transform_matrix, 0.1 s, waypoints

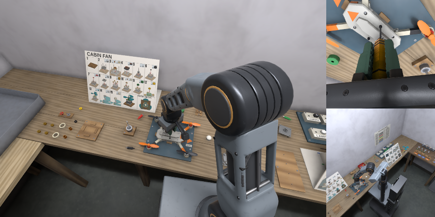R 383 195 122, 0 0 -100, -75 66 0, 17. Base. Head 8 52. Camera 14 177 748, 61 9 -79, 14 -99 0
matrix: -0.659 -0.752 0.000 0.383 -0.752 0.659 0.000 0.195 0.000 0.000 -1.000 0.122; gripper: 0.017
base: 0.000 0.000 0.000
head: 0.141 0.908

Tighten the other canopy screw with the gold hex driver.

matrix: -0.659 -0.752 0.000 0.383 -0.752 0.659 0.000 0.196 0.000 0.000 -1.000 0.126; gripper: 0.000
head: 0.134 0.906
